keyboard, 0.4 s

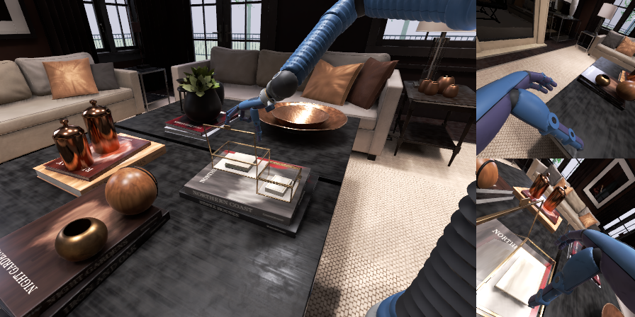R 19 356 845, -18 98 8, -88 -19 42, 116, tips 15 -25 139, 24 109 142, 6 109 142, -9 32 70. L 68 272 87, -34 58 74, 85 -14 51, 116, tips 15 27 139, 23 -111 142, 6 -111 142, -11 -111 137. Camera 1020, 0 48 87, 100 0 0

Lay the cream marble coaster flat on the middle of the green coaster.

R> d22 r39 i6 j13
